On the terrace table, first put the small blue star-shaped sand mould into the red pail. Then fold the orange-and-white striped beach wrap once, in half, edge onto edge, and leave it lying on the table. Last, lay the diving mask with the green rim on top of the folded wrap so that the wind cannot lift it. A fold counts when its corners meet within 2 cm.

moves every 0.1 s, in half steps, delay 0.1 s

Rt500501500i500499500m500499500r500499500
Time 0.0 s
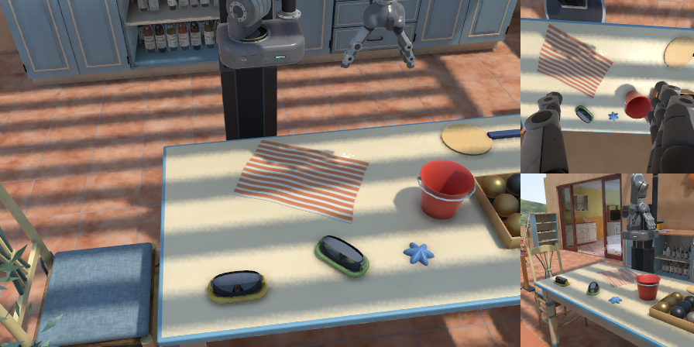C543 R580693575500600500599500511152t500408676i530590678m500590678r470590678e511594639

R501508490498498500500t500509500i500491500m500491500r500491500
R505522474496496500500t500512500i500488500m500488500r500488500
R512538453494494497500t500511499i500489499m500489499r500489499
R518552436492492497500t500508499i500490499m500490499r500490499
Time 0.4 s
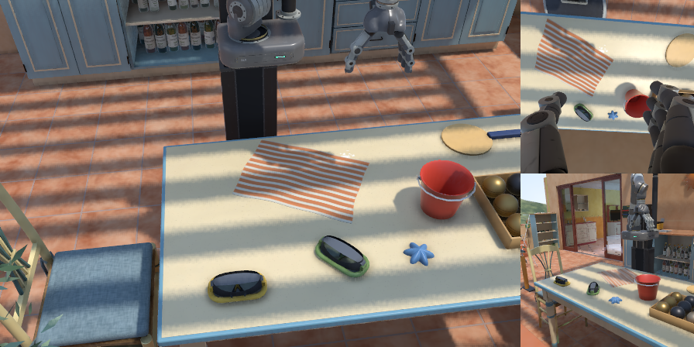C543 R581696571500600498599500514139t500417677i530580679m500580679r470580679e512595637

R519560428490492497500t500507500i500489500m500489500r500489500
R517564424491490495500t500507500i500488500m500488500r500488500
R518564422489488495500t500507500i500488500m500488500r500488500
R520566420489490495500t500507499i500488500m500488500r500488500
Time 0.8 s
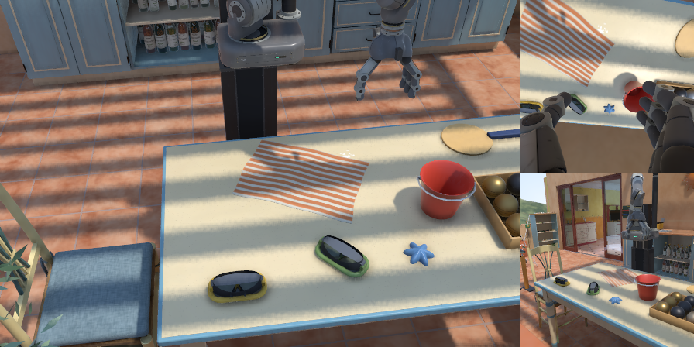C543 R585709554503600492598499521118t500426676i530567678m500567678r470567678e521600628

R522566420489490495500t500508499i500488500m500488500r500488500
R520566422489488495500t500508499i500488500m500488500r500488500
R518564422489488495500t500509500i500488500m500488500r500488500
R518564420489490495500t500510500i500488500m500488500r500488500
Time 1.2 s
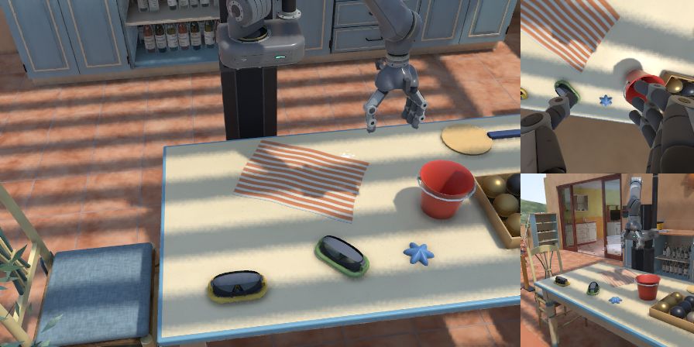C543 R590724537507599485596498529095t500434676i530552678m500552678r470552678e528609616

R520566420487490494500t500511500i500495500m500495500r500495500e528550451
R522566422487490494500t500511500i500495500m500495500r500495500e526552453
R520564422489490495500t500511500i500497500m500497500r500497500e520556448
R520566422489488495500t500512500e517560446
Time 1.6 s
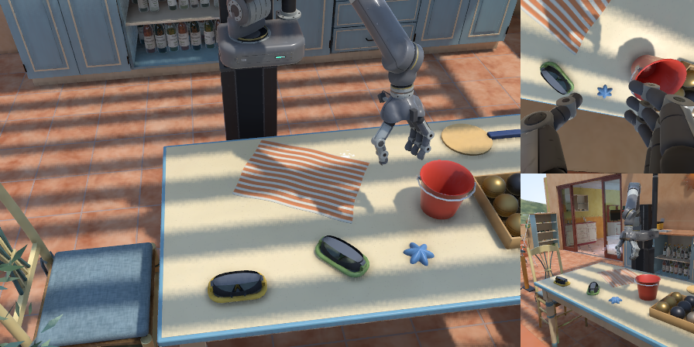C543 R594738519511597478593498536075t500445676i530544678m500544678r470544678e535620605

R520568420489488495500t500503500i500497500m500497500r500497500e513566445
R520566420489490495500t500512499i500492499m500492499r500492499e510570447
R520564420489490493500t500502500i500499500m500499500r500499500e508574449
R520564422487488492500t500512498i500496499m500496499r500496499e506578450
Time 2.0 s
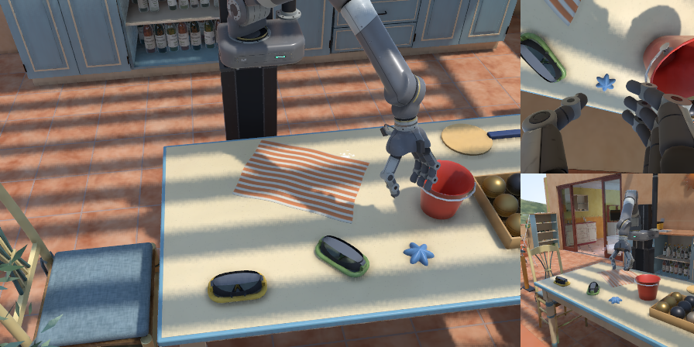C543 R598753502515595473590498544060t500455676i530538678m500538678r470538678e538636592

R518566420487488494500t500500501i500504500m500504500r500504500e500586450
R520566420489490495500
R519564424489490495500
R517560428489490495500t500498500
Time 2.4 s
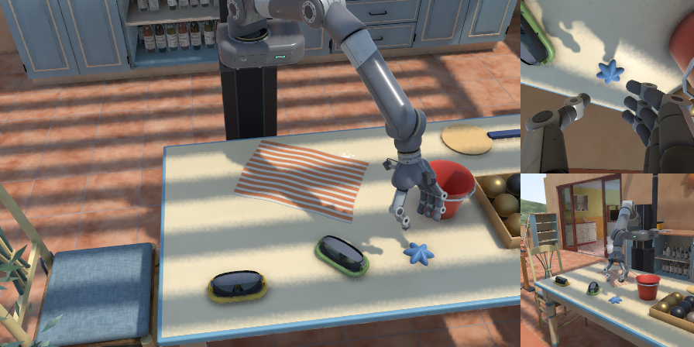C543 R603767484521592467586499551060t500457676i530541678m500541678r470541678e539656581

R515548439491492495500
R510534455492494497500
R507520475494496497500
hold
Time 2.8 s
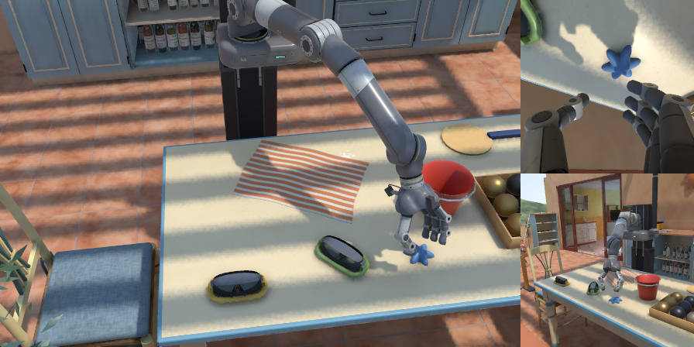C543 R605777472525590463583500556062t500456676i530542678m500542678r470542678e538677575

hold
hold
R498502498
R493512493
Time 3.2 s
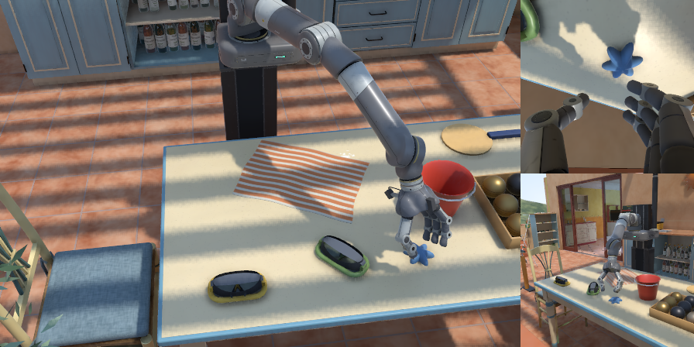C543 R606777472525589462583500556062t500456676i530542678m500542678r470542678e538679575

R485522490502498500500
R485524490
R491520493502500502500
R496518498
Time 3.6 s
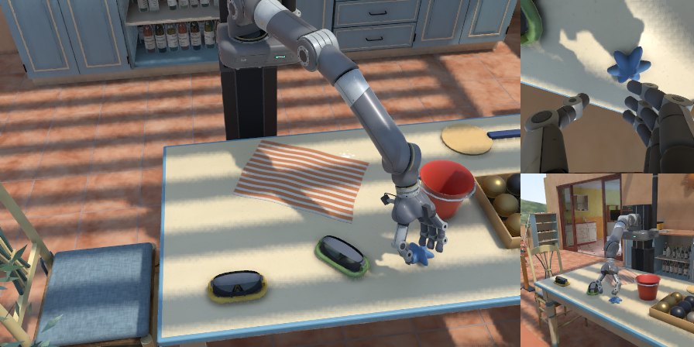C543 R603782470525590464582500557062t500456676i530542678m500542678r470542678e536684573

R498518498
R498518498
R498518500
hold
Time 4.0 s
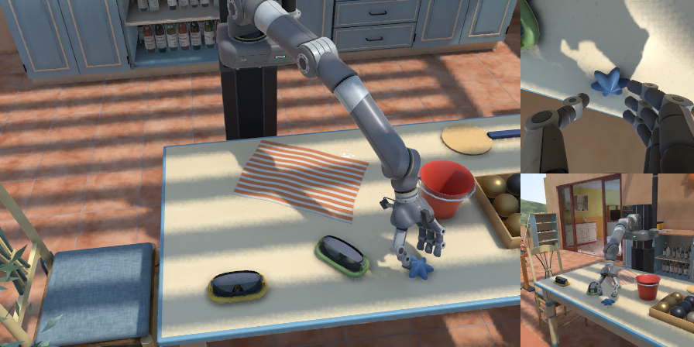C543 R602786469525590464583500557062t500456676i530542678m500542678r470542678e536691574

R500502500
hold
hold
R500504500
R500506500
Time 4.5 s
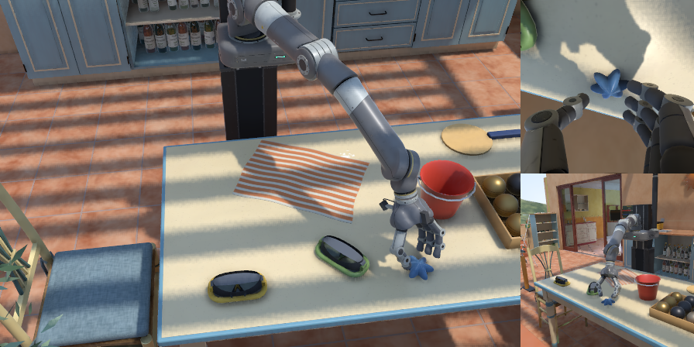C543 R603787469525590464582500557062t500456676i530542678m500542678r470542678e536692574

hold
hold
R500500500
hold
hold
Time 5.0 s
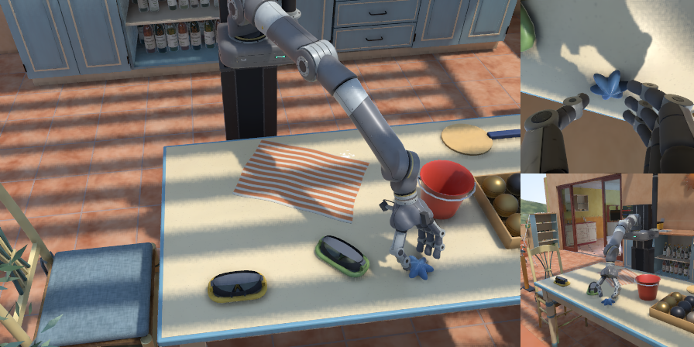C543 R603788469525590464583500557062t500456676i530542678m500542678r470542678e536693574

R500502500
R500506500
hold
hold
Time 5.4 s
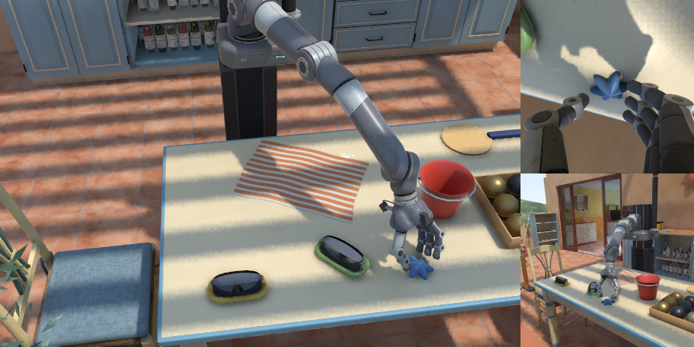C543 R603789469525590464583500557062t500456676i530542678m500542678r470542678e536694574

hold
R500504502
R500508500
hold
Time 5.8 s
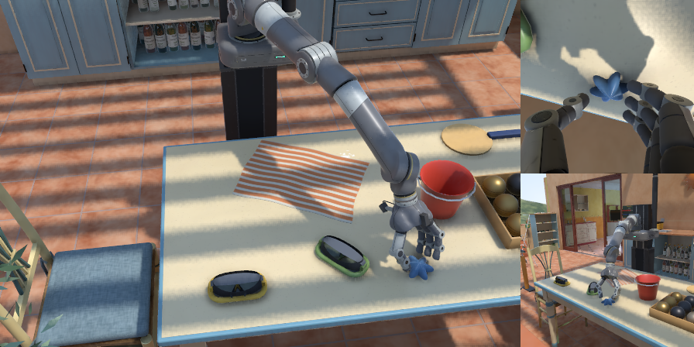C543 R603789470525590464582500557062t500456676i530542678m500542678r470542678e536694574

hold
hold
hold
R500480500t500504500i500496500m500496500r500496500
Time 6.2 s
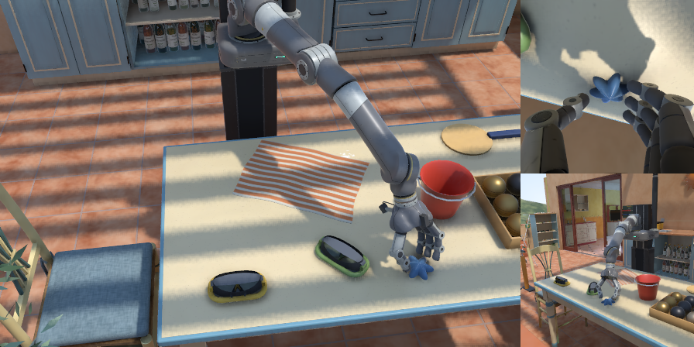C543 R603790469525590464582500557062t500456676i530542678m500542678r470542678e536696574

R500462500t500512500i500489500m500489500r500489500
R500460496500502498500t500512500i500489500m500489500r500489500
R501474492501506494500t500512500i500489500m500489500r500489500
R503484488499516488500t500512500i500489501m500489501r500489501
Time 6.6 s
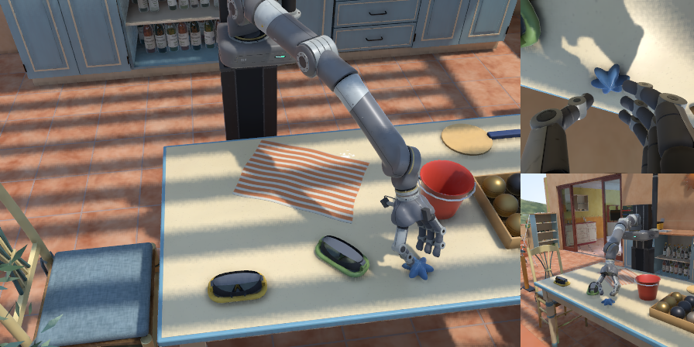C543 R603783469525590464583499556043t500465676i530532678m500532678r470532678e536689573

R503492488498526484500t500512500i500489501m500489501r500489501
R503496488496530481500t500507500i500493500m500493500r500493500
R504498486496530479500t500508498i500496499m500496499r500496499
R506500485496530479500t500503500i500496500m500496500r500496500
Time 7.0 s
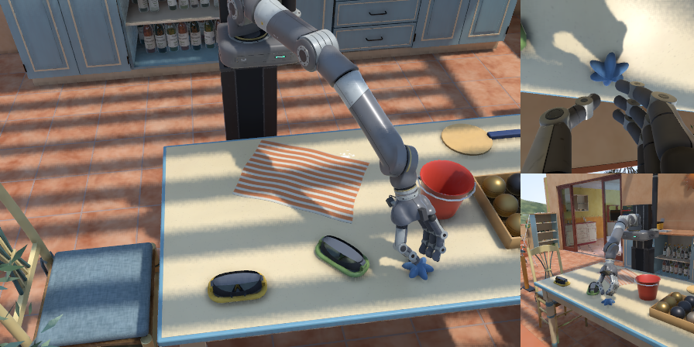C543 R604781466529585457592489538022t500477676i530522678m500522678r470522678e536684573

R506500485496528479500t500507498i500495499m500495499r500495499
R508502485496528479500t500515494i500491497m500491497r500491497
R506504483496530479500t500502499i500498499m500498499r500498499
R506504483496530479500t500507498i500496499m500496499r500496499
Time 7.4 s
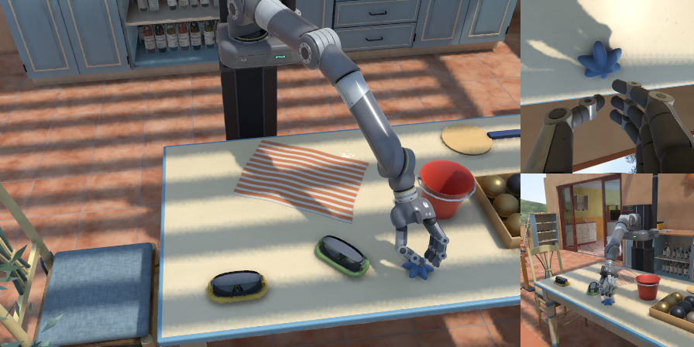C543 R605782462531580448595474518005t500486673i530515676m500515676r470515676e538683574

R508502485496530479500t500493504i500503502m500503502r500503502
R505504489496530479500t500494503
R503510490496528481500
R503516490497518488500
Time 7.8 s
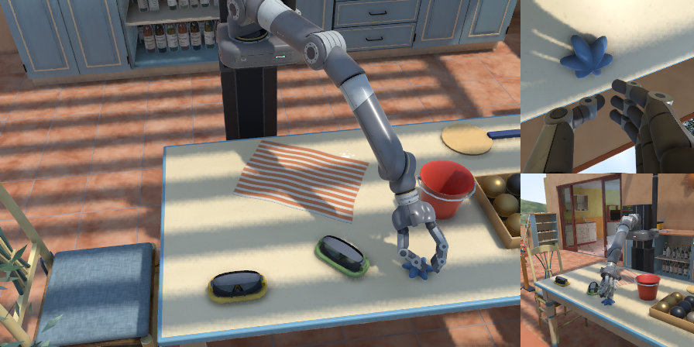C543 R606783459530574439591460496011t500483675i530517678m500517678r470517678e541686577

R505520491
R501528494
R500530498
R500528500
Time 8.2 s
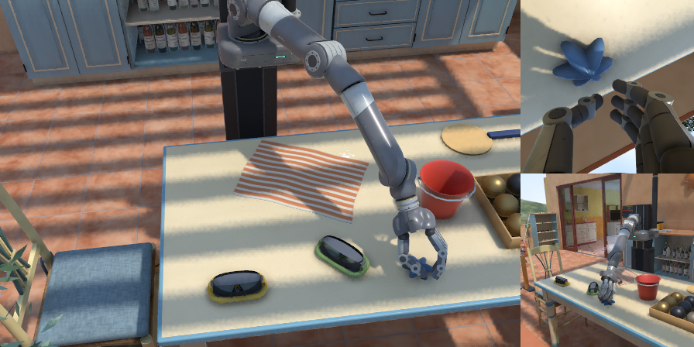C543 R607788457529572437590456492013t500481676i530517678m500517678r470517678e542694578

R500526500
R500516502
R500504500
R500498500
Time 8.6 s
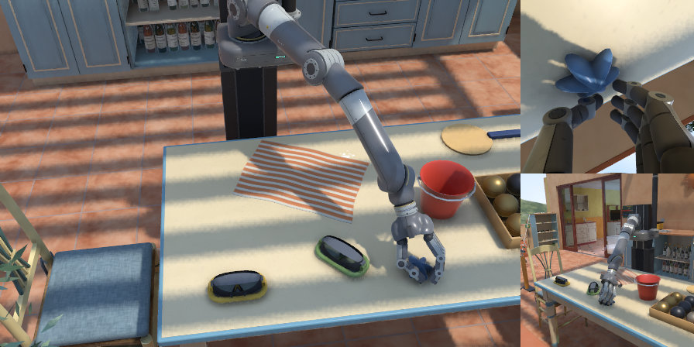C543 R607792457529572437590456492013t500481676i530517678m500517678r470517678e541701578

hold
hold
R495500509500498500500
R489500521500496500500
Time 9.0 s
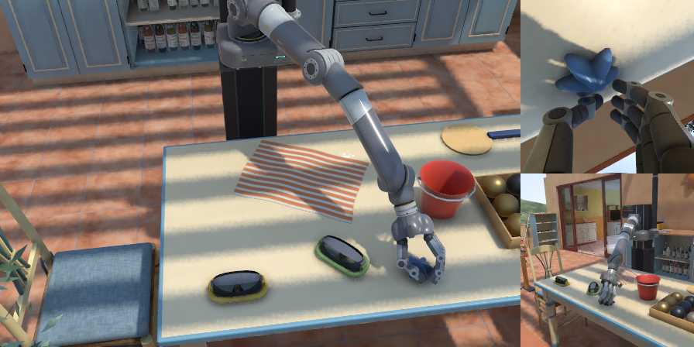C543 R607792457530572437590456492013t500481676i530517678m500517678r470517678e541701578

R489498527502496500500
R486498531506498503500
R481500538509500505500
R476500547513500506500
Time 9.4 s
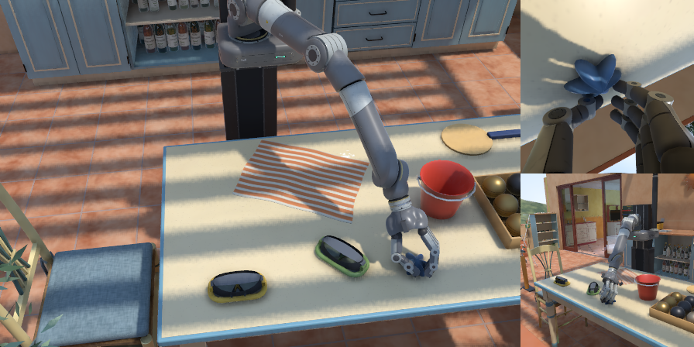C543 R604792464530574440590457493013t500481676i530517678m500517678r470517678e543689578

R471498559515500508500
R464498566519500510500
R463500572521506511500
R461500572519514508500
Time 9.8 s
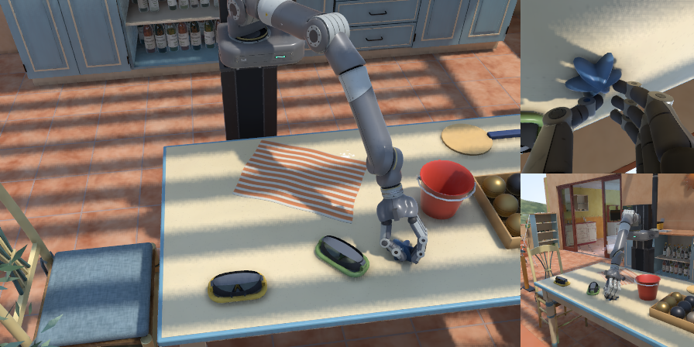C543 R597792477525582449592464488013t500481676i530517678m500517678r470517678e543674579

R463500570519524508500
R466500568519530508500e546470550
R470500567517532506500e546476552
R474500565518532504500e541482547
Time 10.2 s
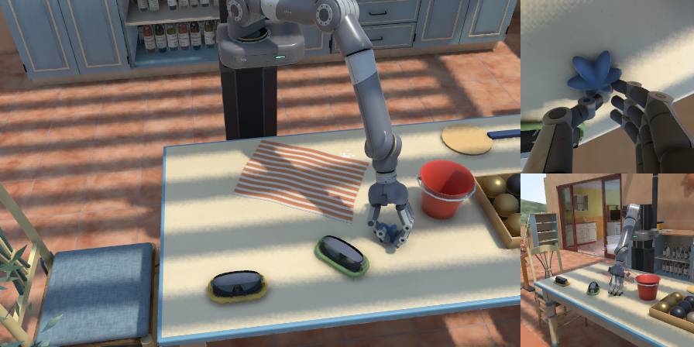C543 R589793494513589457590471467013t500481676i530517678m500517678r470517678e549663587

R478500564518534504500e535486543
R482500564518534504500e532490538
R488500565518532502500
R492500566518532502500
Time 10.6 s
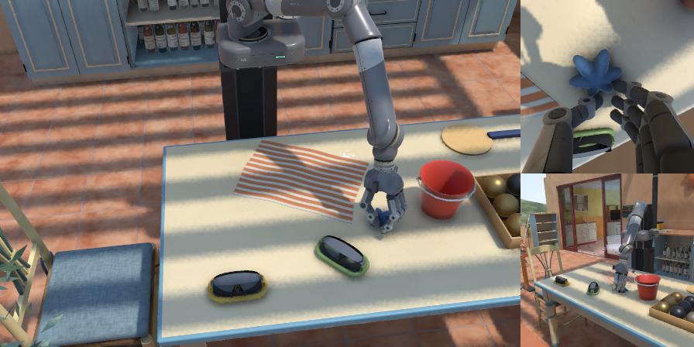C543 R585793508502594467579478443013t500481676i530517678m500517678r470517678e557659596

R496502568518534500500
R501502571516532500500
R507502577510532499500
R512500582504532500500
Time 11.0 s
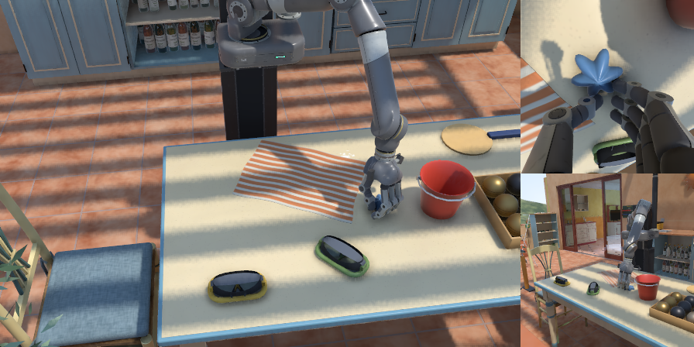C543 R584793524496598479563486423013t500481676i530517678m500517678r470517678e561656603

R520500583500524500500
R526500582500514500500
R529500580
R531500580
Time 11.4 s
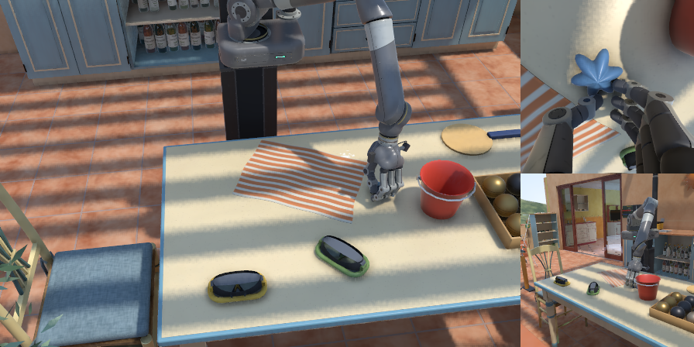C543 R589793543493598480550486414013t500481676i530517678m500517678r470517678e567652616

R532500582502496502500e521492563
R533500581e519492563
R531500580500496500500e515490560
R529500580500496500500
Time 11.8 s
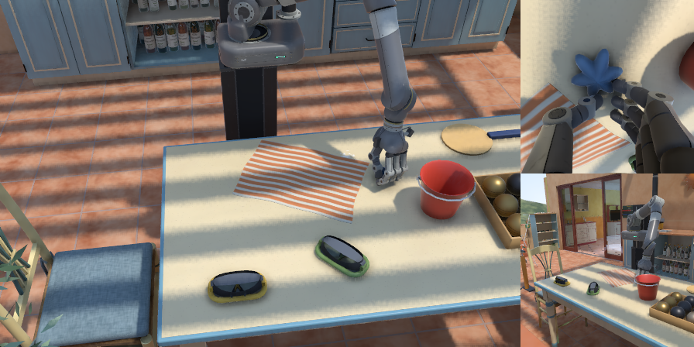C543 R596793561493598480551487415013t500481676i530517678m500517678r470517678e572650629

R528500582500496500500
R529500580500496500500
R529500580502496500500
R526500582502496500500
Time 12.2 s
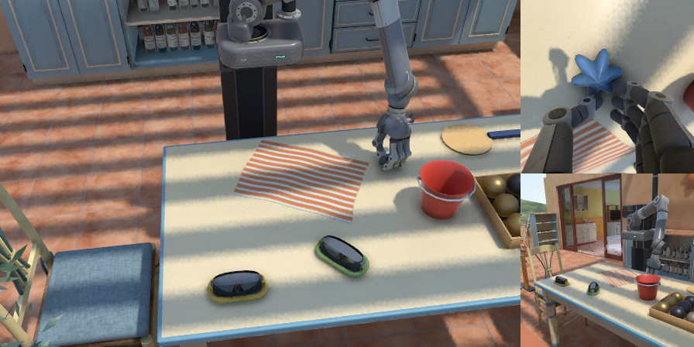C543 R603793579494598480554486417013t500481676i530517678m500517678r470517678e574648643

R526500582500496500500
R526500582500496500500
R524500582
R523500577500498500500
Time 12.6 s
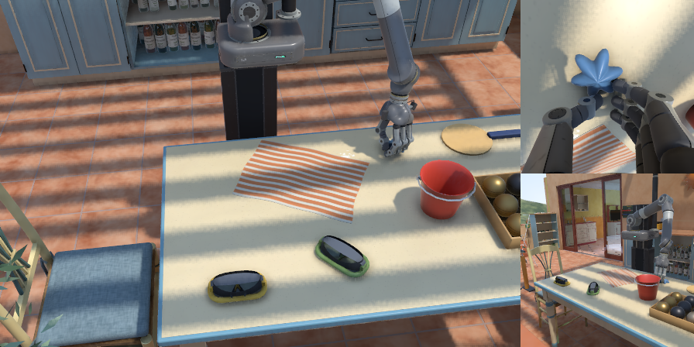C543 R609793597494598480556486419013t500481676i530517678m500517678r470517678e575647656

R519500561
R513500544
R506500521e500504520
R501500506
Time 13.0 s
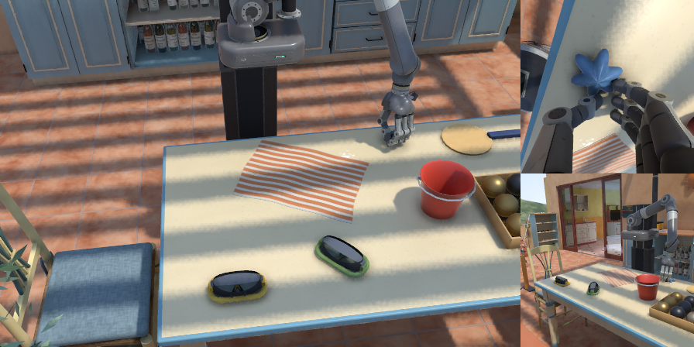C543 R612793609495598480557486419013t500481676i530517678m500517678r470517678e574647666

hold
hold
hold
R500480498t500496500i500504500m500504500r500504500
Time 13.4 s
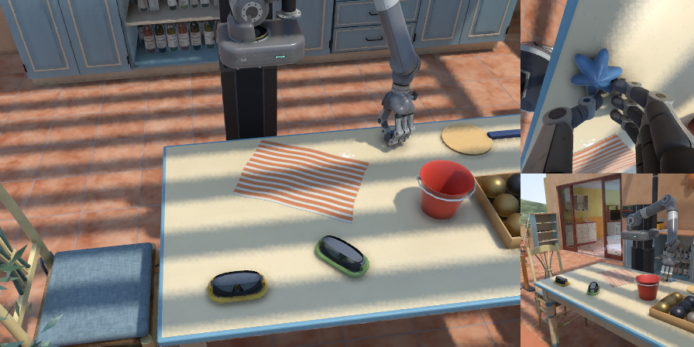C543 R612793609494598480557486419013t500481676i530517678m500517678r470517678e574648667

R498464498t500487500i500513500m500513500r500513500
R498466502502504500500t500479500i500520500m500520500r500520500
R499478506502512500500t500475500i500524500m500525500r500525500
R503488506504522497500i500518500m500518500r500518500
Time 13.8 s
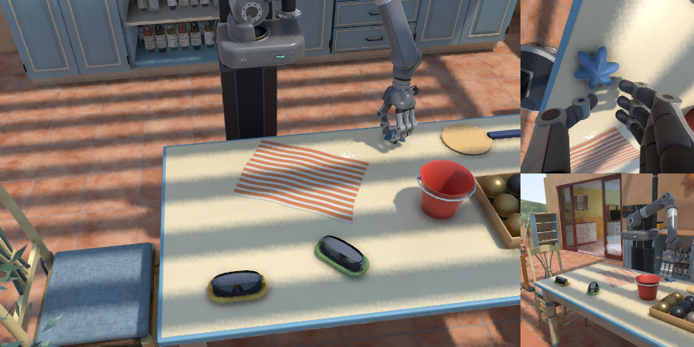C543 R612787609494598481555487417041t500467676i530531678m500531678r470531678e572643668

R503494508505530495500
R501496508505534495500
R503498510507534495500
R503500512507534495500
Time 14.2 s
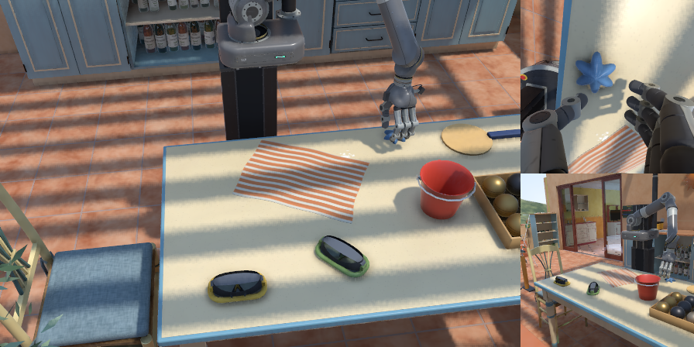C543 R613786611494599485534488407069t500453676i530545678m500545678r470545678e572643668

R501500512505534495500
R502500514505534495500
R503500512507534495500
R503500512507534493500e500502504
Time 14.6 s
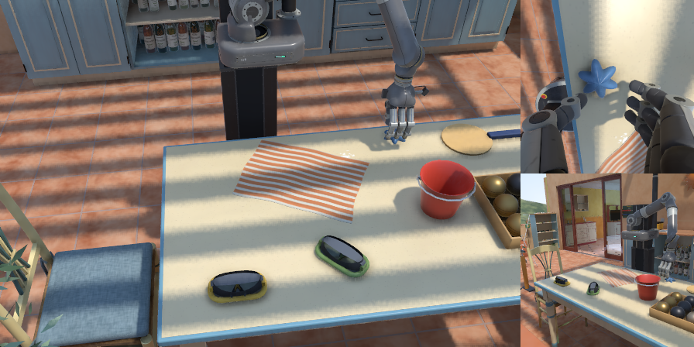C543 R614786615495599491507491401069t500453676i530545678m500545678r470545678e572643669

R503500510505534493500
R501502512505534495500
R501504508507532495500
R501512506504522497500
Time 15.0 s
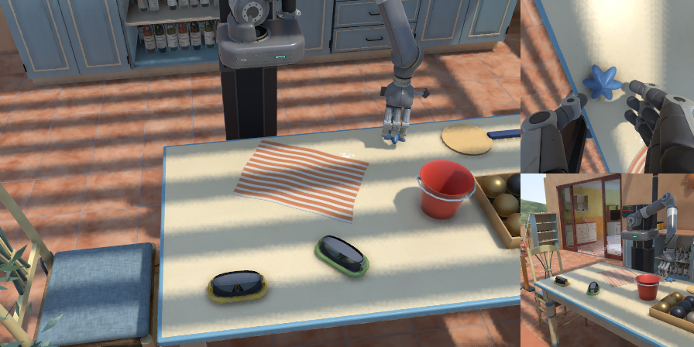C543 R614786617498600496481496402069t500453676i530545678m500545678r470545678e572644670

R501520506502512498500
R501530506500504498500
R500536502
R500534500
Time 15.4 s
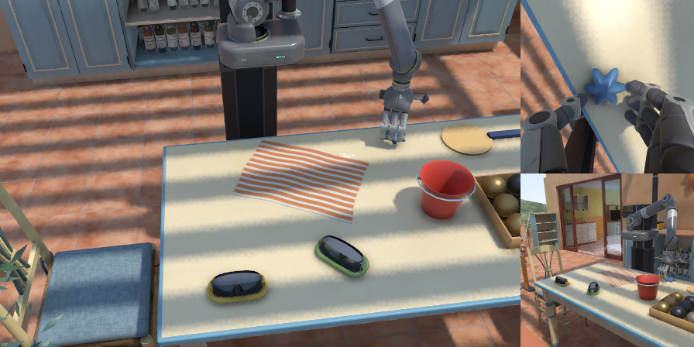C543 R614792618499600498472498404069t500453676i530545678m500545678r470545678e573646669

R500526500
hold
R498512500
hold
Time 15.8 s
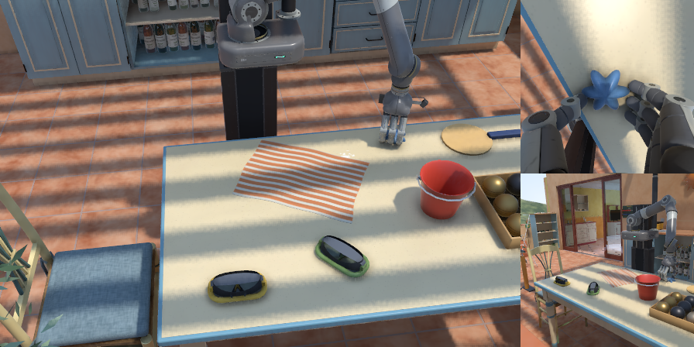C543 R615795618500600499473499404069t500453675i530545678m500545678r470545678e575649667

Rt500499501
Rm500501500r500501500
Re500496484
Re498488464
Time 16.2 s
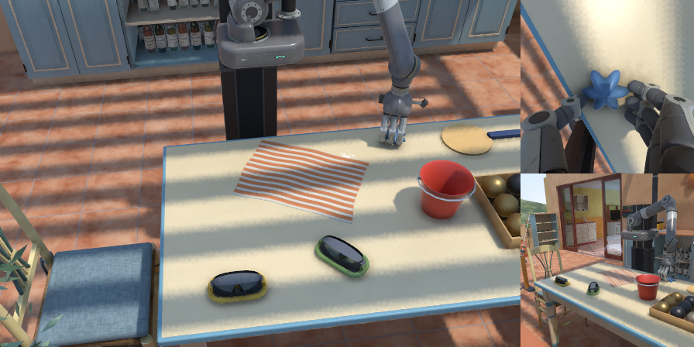C543 R615795618500600499473499404069t500453675i530545678m500545678r470545678e575649667

Re497486457
Re495488455
Rt500498501m500501500e495490457
Re497494461
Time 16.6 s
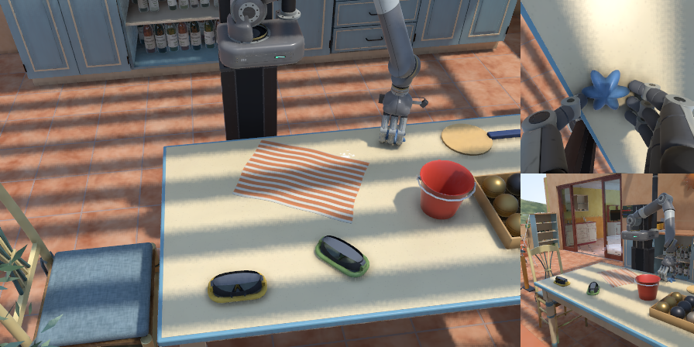C543 R615795618500600499473499404069t500453676i530545678m500545678r470545678e573644657

Rr500501501e496496463
Re496498463
Re496500467
Rt500498501e496502467
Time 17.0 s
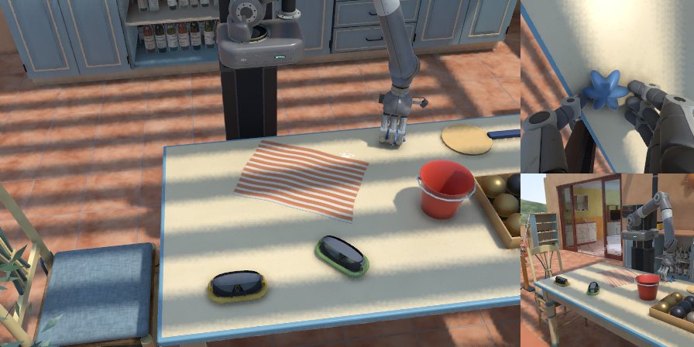C543 R615795618500600499473499404070t500453676i530546678m500546678r470545678e571641647

Re496502467
Rr500502500e498504469
Re497506471
Re497506471
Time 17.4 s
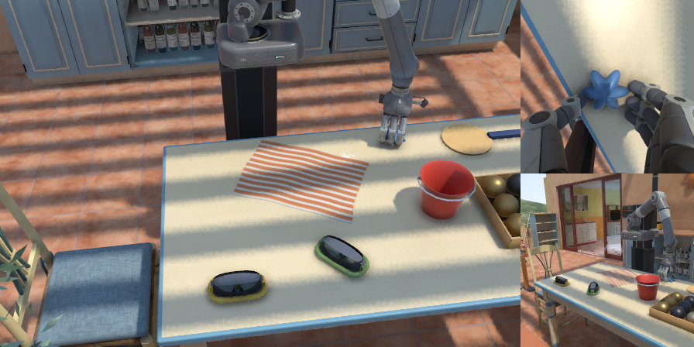C543 R615795618500600499473499404070t500453676i530546678m500546678r470545678e569640638

Rt500497501e497508471
Re497508473
Re497510473
Re497510473
